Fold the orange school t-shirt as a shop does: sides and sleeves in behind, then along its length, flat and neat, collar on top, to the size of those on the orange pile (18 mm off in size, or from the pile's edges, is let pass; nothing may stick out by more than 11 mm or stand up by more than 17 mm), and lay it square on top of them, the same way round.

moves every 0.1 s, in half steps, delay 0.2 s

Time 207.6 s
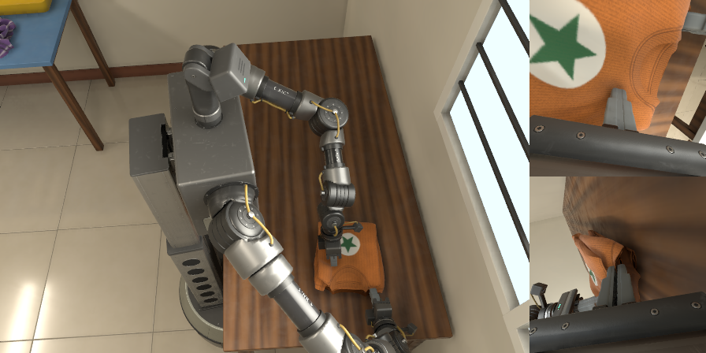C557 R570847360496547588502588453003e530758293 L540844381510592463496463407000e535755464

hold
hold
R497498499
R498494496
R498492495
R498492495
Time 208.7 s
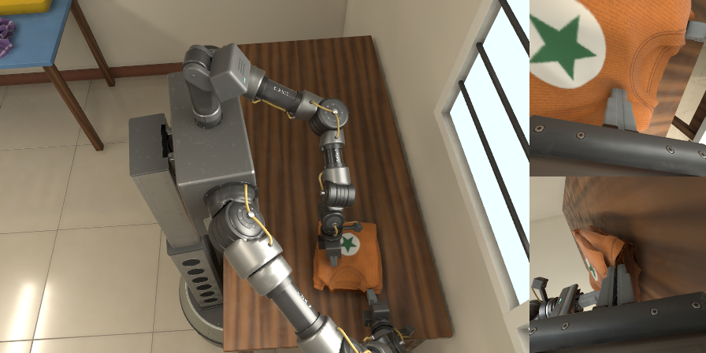C557 R567846359495547588502588453003e528756291 L540844381510592463496463407000e535755464

R482500499e495496494
R481500502
R484500503
R486500502
R489500505
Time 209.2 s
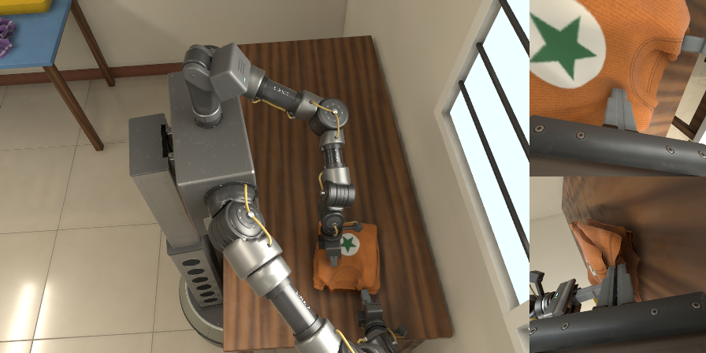C557 R562845359495547588502588453003e527755289 L540844381510592463496463407000e535755464

R492502506
R494502505
hold
hold
hold
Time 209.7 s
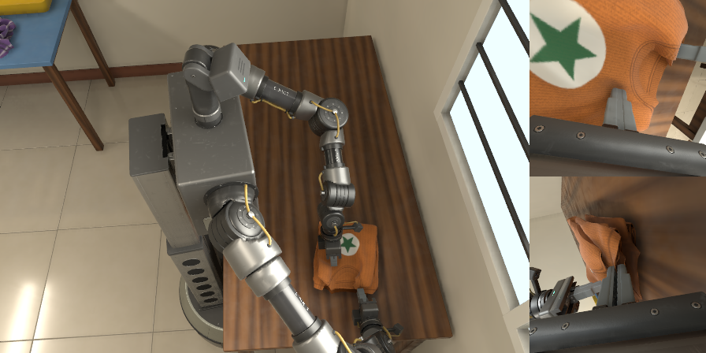C557 R559846360495547588502588453003e526755288 L540844381510592463496463407000e535755464

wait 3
R500498504
R499498507
R500500509
R500500509
R500500509
hold
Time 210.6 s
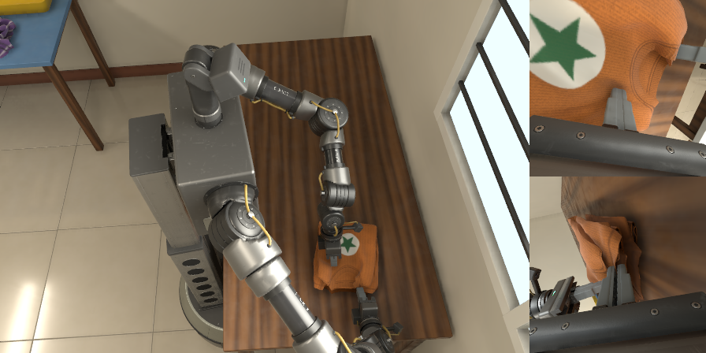C557 R559845361495547588502588453003e526755288 L540844381510592463496463407000e535755464

hold
hold
R499500503502500499511
R499498503
hold
R498498501
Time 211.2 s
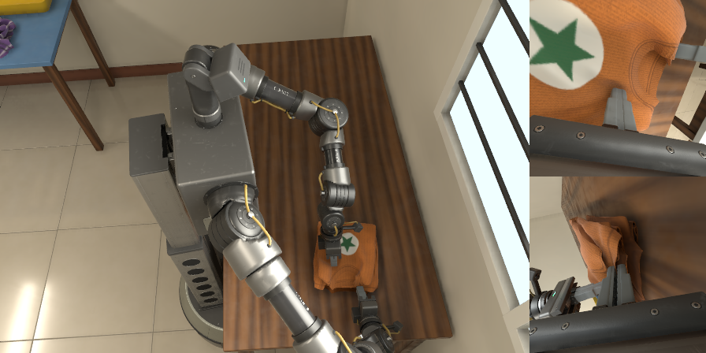C557 R559845361496547588502588453003e526755288 L540844381510592463496463407000e535755464

hold
R502500499
R501496493
R502492486
R504490479
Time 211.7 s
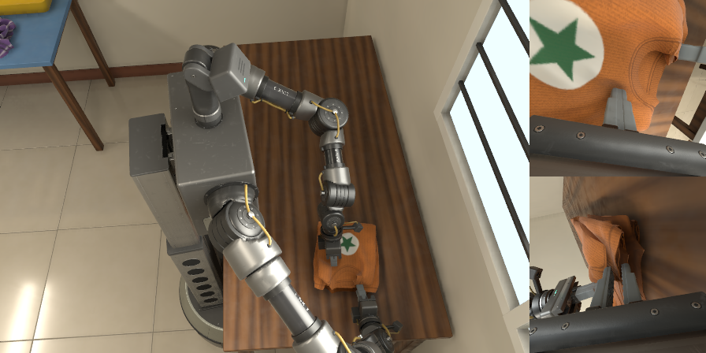C557 R559845361496547588503588453014e526755288 L540844381510592463496463407000e535755464

R505490478
R509490476
R512488477
R513488481
R515490485
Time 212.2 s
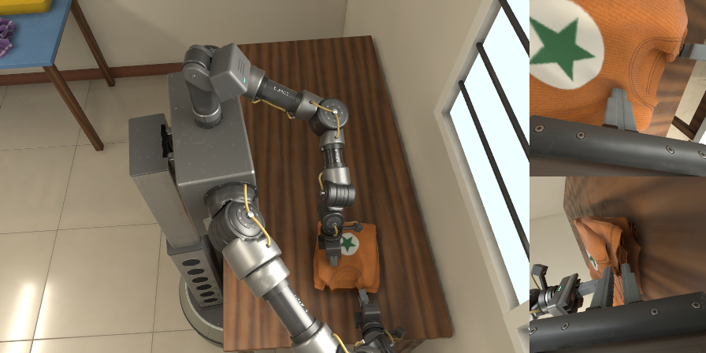C557 R560842356496547588502588453014e524752286 L540844381510592463496463407000e535755464

R514492487
R511494491
R506498495
hold
hold
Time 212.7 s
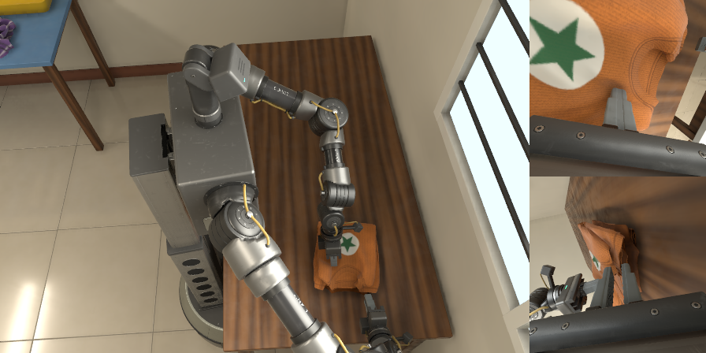C557 R564840352496547588502588453014e525751286 L540844381510592463496463407000e535755464

hold
R502492505500500500508
R507486510
R509486516
R507492521
R506498524
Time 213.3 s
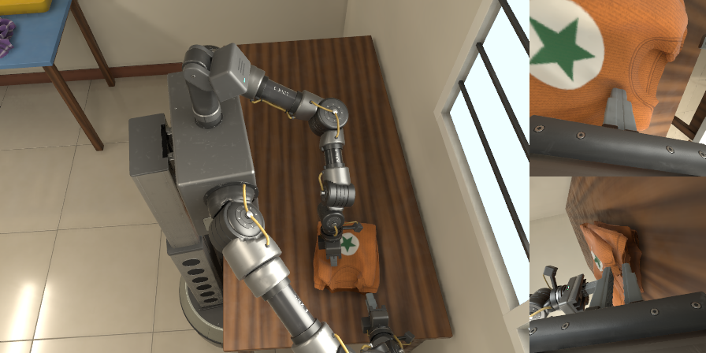C557 R565838353496547588503588453022e525750286 L540844381510592463496463407000e535755464

R504502524
R502506523
R499510522
R499512518
R499512513
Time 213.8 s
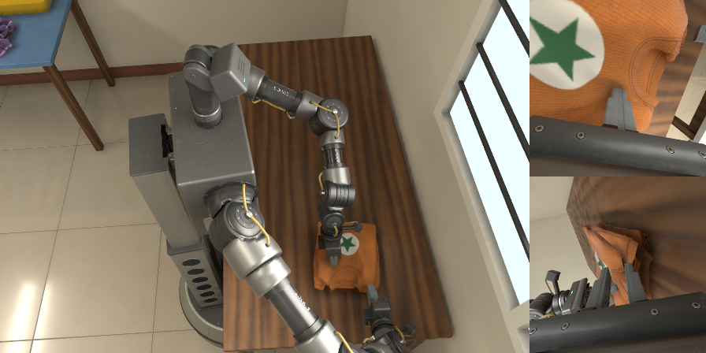C557 R566838359495547588503588453022e527751287 L540844381510592463496463407000e535755464

R500508511
R500506509
hold
hold
hold
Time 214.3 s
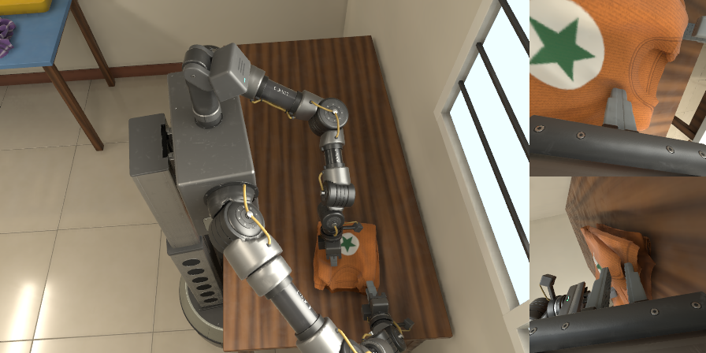C557 R566841362495547588502588453022e528753289 L540844381510592463496463407000e535755464

R500500504
R500502509
R499502512
R499500513
R499500512
R500502509
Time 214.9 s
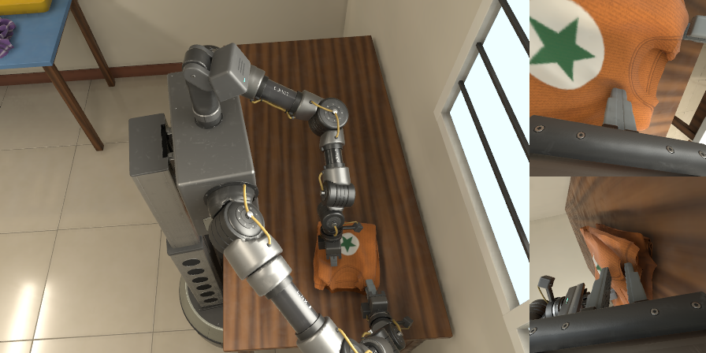C557 R566841364496547588503588453022e528754290 L540844381510592463496463407000e535755464

hold
hold
R499502503498500501497
hold
R501502502500500500497
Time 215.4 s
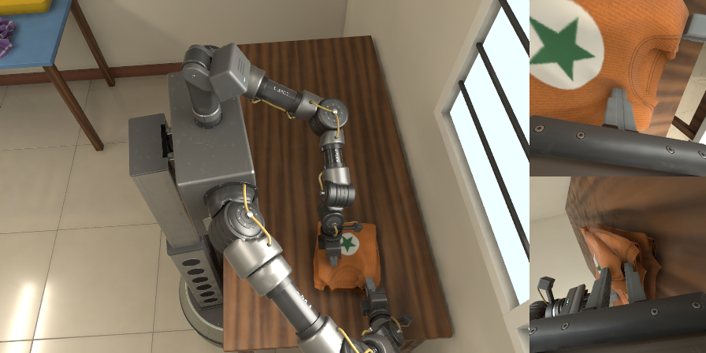C557 R566841365496547588503588453022e529754290 L540844381510592463496463407000e535755464

R500500500500500500497
R500500500500500500497
R500500500500500500497
R500500500500500500497
R500500500500500500497
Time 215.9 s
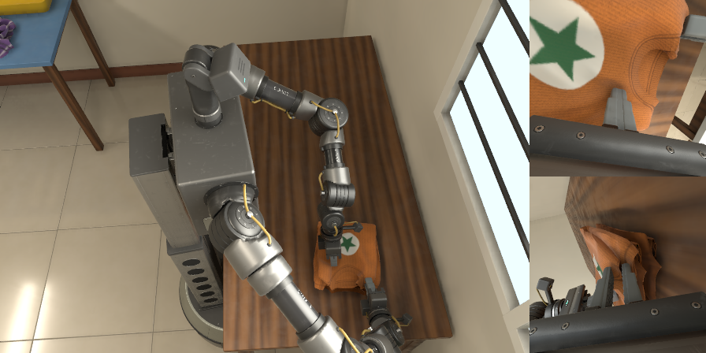C557 R566841366496547588502588453014e529754290 L540844381510592463496463407000e535755464

hold
R500500500500500500497
hold
R500500500500500500497
hold
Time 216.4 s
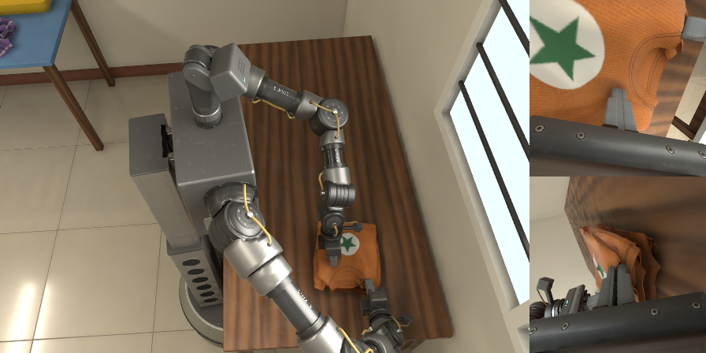C557 R566841366496547588502588453003e529754290 L540844381510592463496463407000e535755464

hold
R501498502500500500506
hold
R500500500
hold
hold
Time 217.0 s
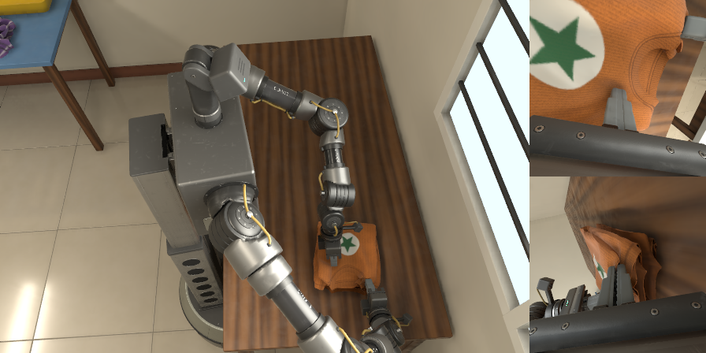C557 R566841366495547588502588453002e529754290 L540844381510592463496463407000e535755464

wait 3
R500494500
R501488502
R503484501
R503484501
R505486502
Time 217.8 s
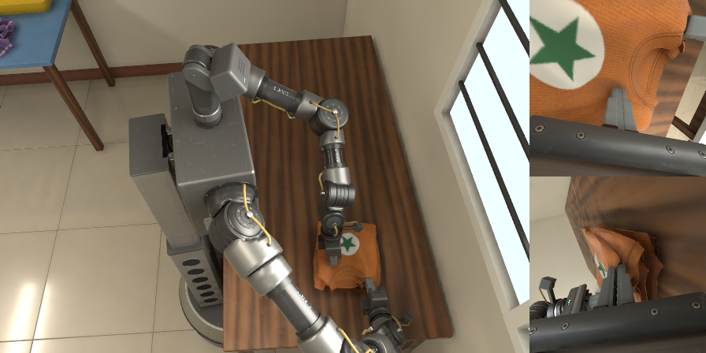C557 R566840366496547588502588453002e529753290 L540844381510592463496463407000e535755464

R510486502
R512488503
R514492502
R515494504
R517498503
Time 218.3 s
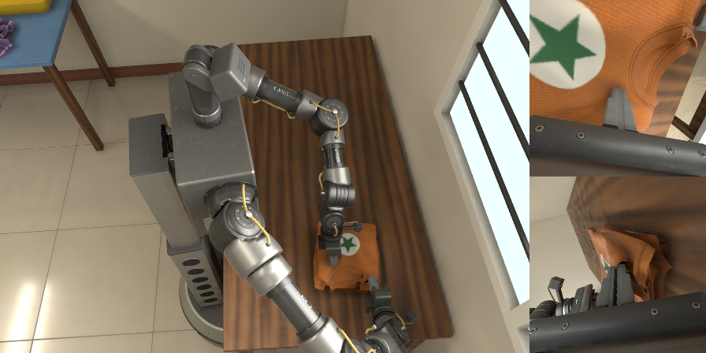C557 R568836366496547588502588453002e529751289 L540844381510592463496463407000e535755464

R517500503
R517504503
R514506502
R512506503
R512506501
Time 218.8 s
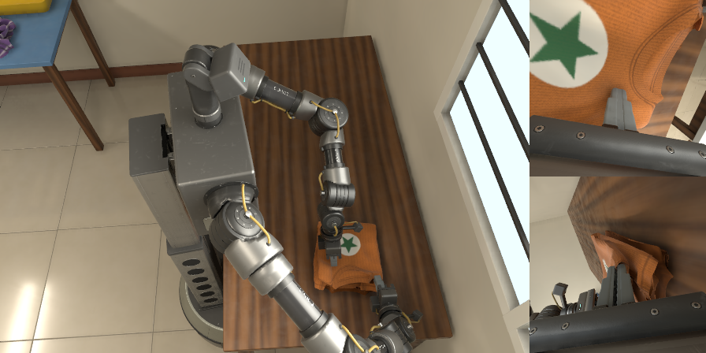C557 R572836367495547588502588453002e531751291 L540844381510592463496463407000e535755464

R509506500
hold
hold
hold
R500504500
R502510499
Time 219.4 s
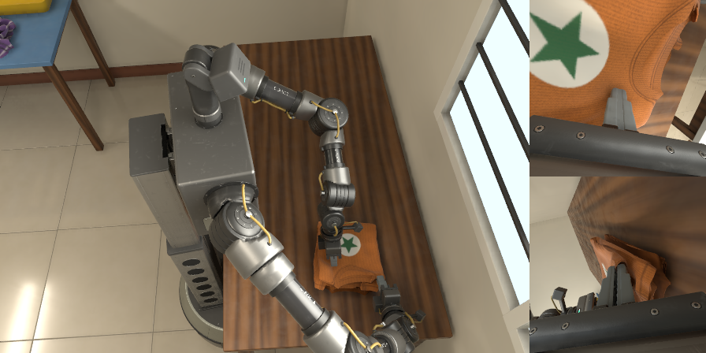C557 R575838367495547588502588453002e533753293 L541844381510592463496463407000e535755464

R502514499
R502514499
R501512497
R501510497
R500508500
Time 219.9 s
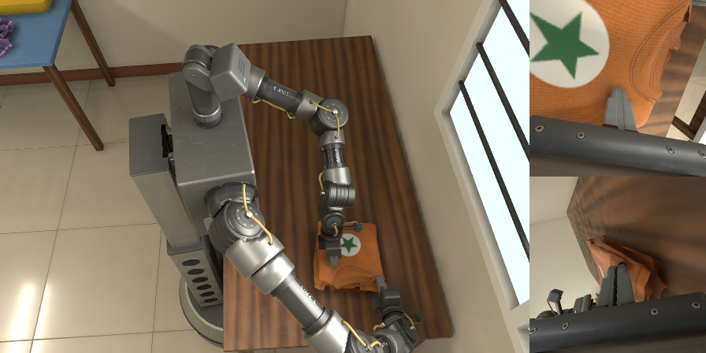C557 R575840367495547588502588453002e533755294 L541844381510592463496463407000e535755464

R500504500
R500500500
hold
R500500500500500500512
R501498502
hold
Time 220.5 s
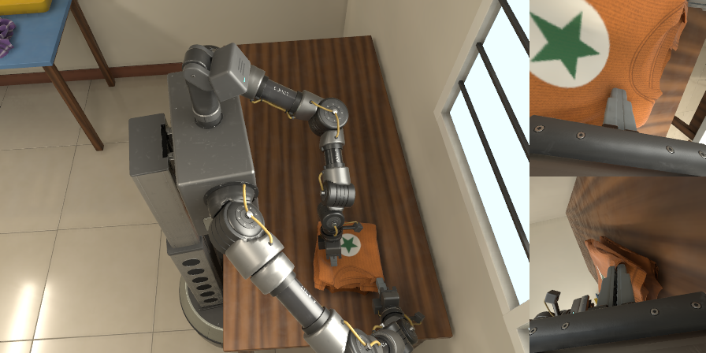C557 R575842367495547588502588453002e533756295 L540844381510592463496463407000e535755464

R501496502
hold
hold
R499498498
R499498492
R500498485
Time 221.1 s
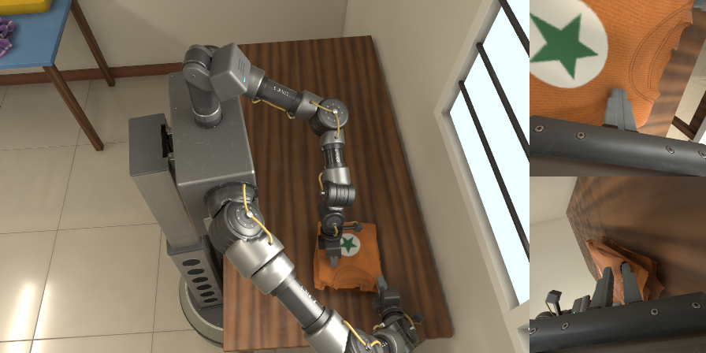C557 R575841367495547588502588453014e533756295 L540844381510592463496463407000e535755464

R501496478
R503494472
R502494471
R502494471
R504492470
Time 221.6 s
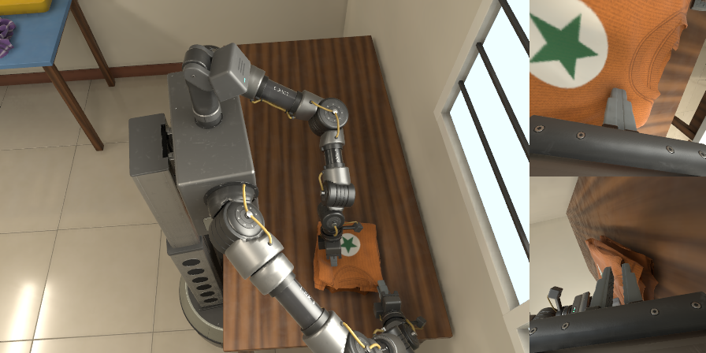C557 R575840362495547588502588453014e532754293 L541844381510592463496463407000e535755464

R505490472
R503488472
R504490474
R504492479
R502492484
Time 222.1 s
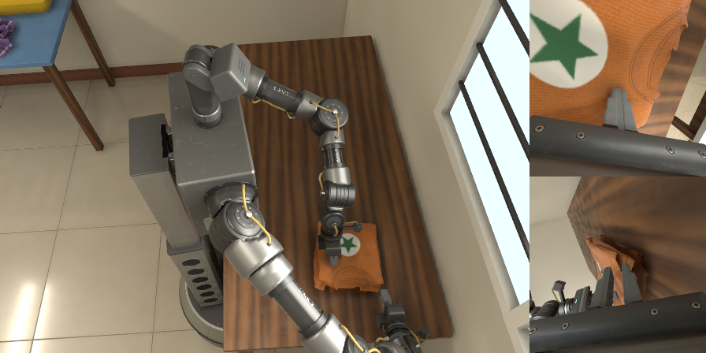C557 R576838354496547588502588453014e531752291 L541844381510592463496463407000e535755464

hold
R501498497
R500500500
hold
L501500502500500500514
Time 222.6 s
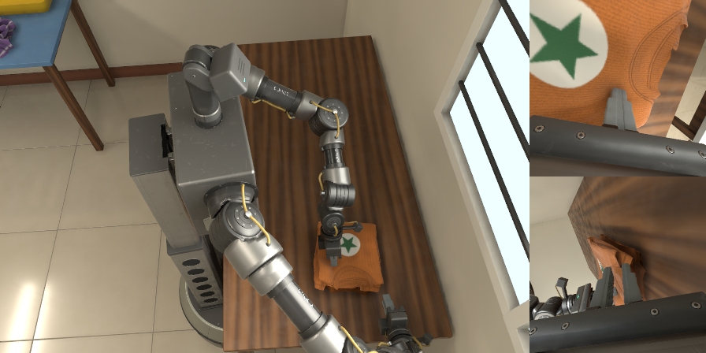C557 R577836351495547588502588453014e530751290 L541844381510592463496463407000e535755464

L499490503
L498478505500500500528
L496470511501500497500
L494466516501498497540
L489462520501500497540
L485458526500500496540
